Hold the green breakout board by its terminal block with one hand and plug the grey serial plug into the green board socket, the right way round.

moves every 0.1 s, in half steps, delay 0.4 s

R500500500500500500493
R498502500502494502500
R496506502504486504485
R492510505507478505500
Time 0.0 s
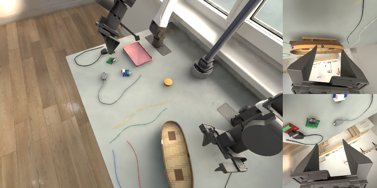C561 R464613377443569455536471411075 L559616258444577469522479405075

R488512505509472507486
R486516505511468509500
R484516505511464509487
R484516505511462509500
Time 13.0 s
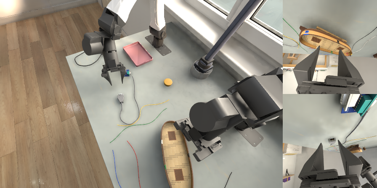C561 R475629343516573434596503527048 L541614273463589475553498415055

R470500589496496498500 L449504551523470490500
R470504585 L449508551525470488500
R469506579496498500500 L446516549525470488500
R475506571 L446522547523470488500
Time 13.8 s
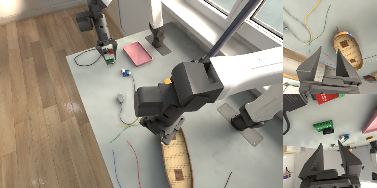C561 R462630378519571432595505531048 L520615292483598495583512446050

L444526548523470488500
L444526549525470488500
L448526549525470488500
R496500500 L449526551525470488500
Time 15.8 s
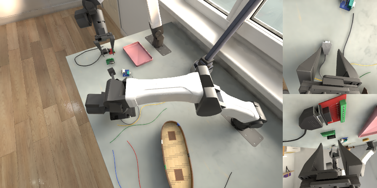C561 R460631385520570432595504532048 L481632325490590543598500521050

R503522494 L501516506502498502500
R504514496 L500508502
hold
hold
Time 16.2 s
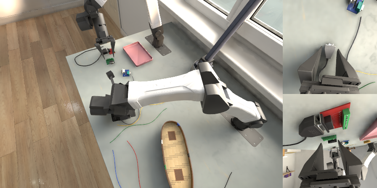C561 R460637384520570432595505532048 L480637326485587546596502529047

R504502498498500498460
R504502498498500498460
R504502496500498498463
hold
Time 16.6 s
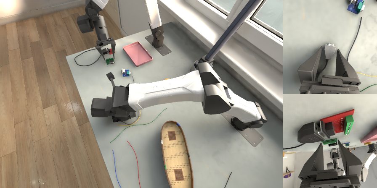C561 R460637384519570432595505532047 L480637327484587547596502529047

hold
hold
R502492496 L500508502496502500500
R503480492 L500508504494504501500
R506472481 L498506504
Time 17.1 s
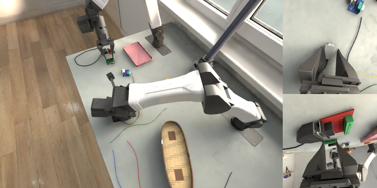C561 R460637384520570432595504532035 L480637327484587547596502529047

R509468469498502502500 L498506502498502500460
R513472451 L500506500500502500460
R520478436498504500500 L500506504500502500467
R529488421
R534494412500504498500
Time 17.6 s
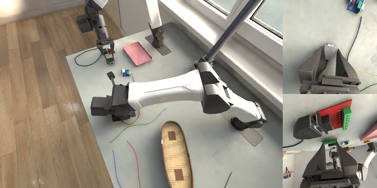C561 R461634381521570432595503532035 L480637327485588546596503527044

R534500410500504498500
R532504411500504498500
R530510413
R528512417498502500500
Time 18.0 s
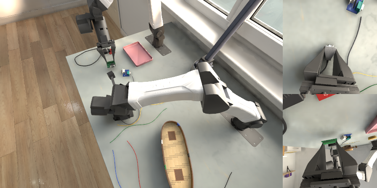C561 R466631368519569431595504530035 L480637327485587546596503527030

R526518431500504498500
R523520446
R516524460
R511524473
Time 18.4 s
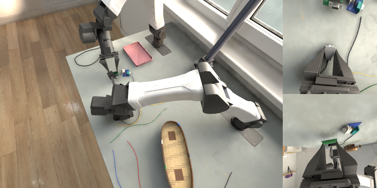C561 R471632350518569430596504528035 L480637327485587546596503527030

R509520485
R505516493
hold
hold
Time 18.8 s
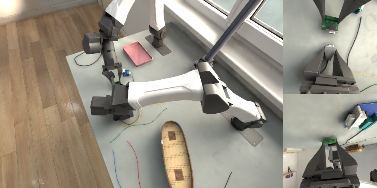C561 R475635339517569429596503526035 L480637327485587546596503527030

hold
R509520509506500497500 L494508505498496498500
R511524515510502495500 L491510511498492498500
L491510513
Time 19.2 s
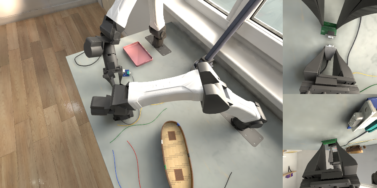C561 R475636338517568429596503526035 L480637327485587546596503527030

R511524515 L497512512
L501514508
hold
L502512500498500496500
hold
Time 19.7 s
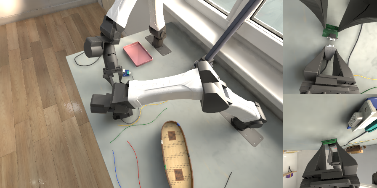C561 R475637338517568429597503526035 L478637329483587546595503530030

hold
L502512502
L500514504
L501514506
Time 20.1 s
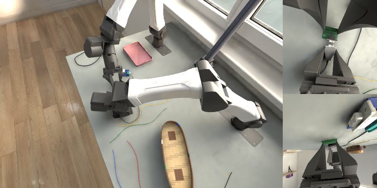C561 R475636338517568429597503526035 L478637330484587546595502530030

L501512508
L502508516500502498500
L502506524504504500500
L502504524
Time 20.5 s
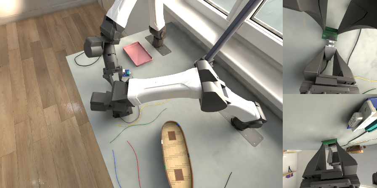C561 R475636338517568429597503526035 L478637331483587546595503530030

hold
hold
R522550540523504490500 L506498538508508501500
R532574563537506484500 L509490553512510503500
R551598588550508479500 L511484571518514504500
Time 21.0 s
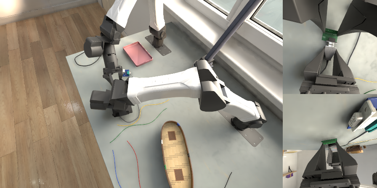C561 R475636338517568429597503526035 L478637332483587546595502530030

R565622614564510472500 L515478591523518506500
R578640641577512469500 L518470609527524507500
R592656666591512463500 L522462628531528507500
R595662678595512463500 L529452652539534508500
R591660678593512463500 L537442675545540512500
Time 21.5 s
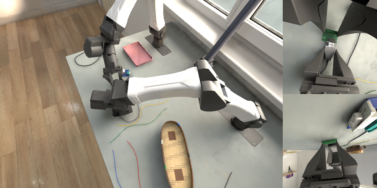C561 R475638339517569430597502525035 L477636333483587547595503530030

R589654674 L545432697551544513500
R588652666587510466500 L555424714557550513500
R588652664 L558424709557550511500
R588652664 L557426699555548511500
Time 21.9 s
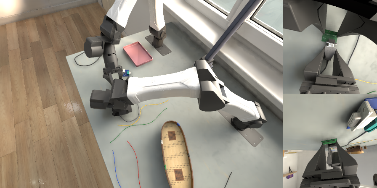C561 R476640340516571432597501524035 L477636335483586548596503528030

R592654668589512465500 L545442660545538508500
R596652668589510463500 L534460623535530505500
R582636643577510467500 L525470598526524504500
R567616614562510472500 L520476579520518502500
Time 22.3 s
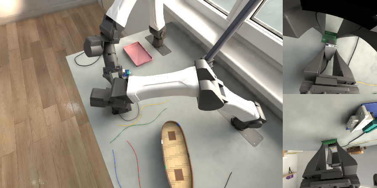C561 R476640341517572433597500525035 L477636337482585549596504528030

R550594586548508477500 L516482559516512502500
R540582562536506480500 L510488541512508501500
R528556540523504486500 L508494523508504499500
R514534521511502491500 L504502504502500496500
R509534531515504493500 L507514471493494493500
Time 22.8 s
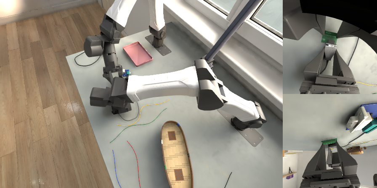C561 R475638340516571431597502524035 L477636336483586547596504528030

R506540544522508494500 L509526443485488487500
R506542546524510494500 L511528445485488487500
R508540539521508492500 L509524451487490489500
R510530523513504493500 L505516473493494493500
R515520505505500493500 L504506496498498496500
R512520503506500495500 L504506498498500498500
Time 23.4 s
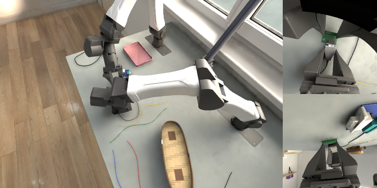C561 R474637340515570430597503524035 L477637333483587546595503530030

R509520507506500495500 L504506498
R509520507
L504508496498498496500
hold
L504506496
R509518505506500495516 L504506496498500498517
R504510504504500498500 L502504500
R498502502500500500500 L502504504500500498500
R498502500 L498502498500498500500
R500500500 L500500498
R498492504 L504490496
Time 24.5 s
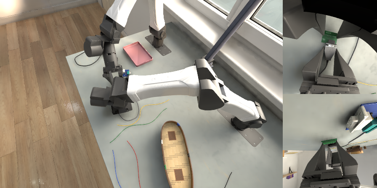C561 R475637339516570430597502525051 L477636334483587547596503529047

R497480510 L507474485
R496464518 L516456476
R492450525498500502500 L525442463
R489438533 L541436450
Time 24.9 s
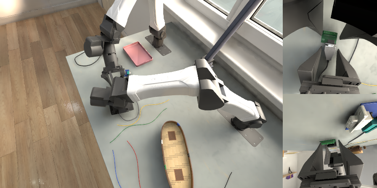C561 R475636340516569430597503525051 L477636334483587547595503530047

R488434539 L553440445
R490438539498500502500 L555450449
R491450535 L546460459
R496468520 L530476477
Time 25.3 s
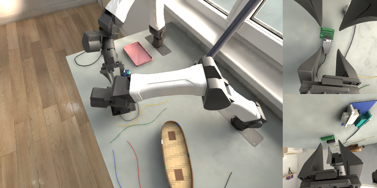C561 R474630344516570430597502525051 L481629328483587546595503530047

R497484508 L513488491
hold
hold
hold
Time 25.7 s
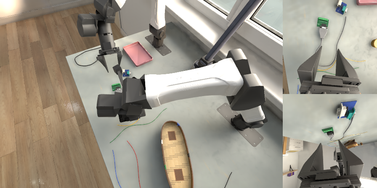C561 R472619351516570430597503525051 L490620319483587546595503530047

hold
hold
hold
hold
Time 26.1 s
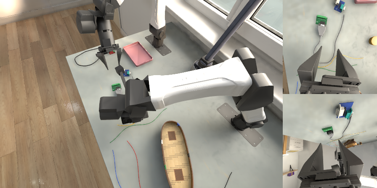C561 R472619352516570430597503525051 L491619318483587546595503530047

hold
hold
hold
hold
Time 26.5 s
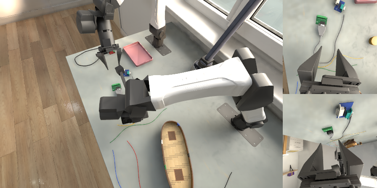C561 R472619352516570430597503525051 L491619318483587546595503530047

hold
hold
hold
hold
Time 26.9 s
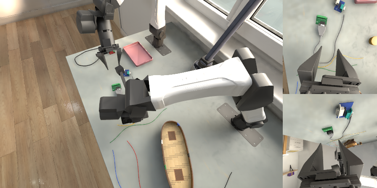C561 R472619352516570430597503525051 L491619318483587546595503530047

done
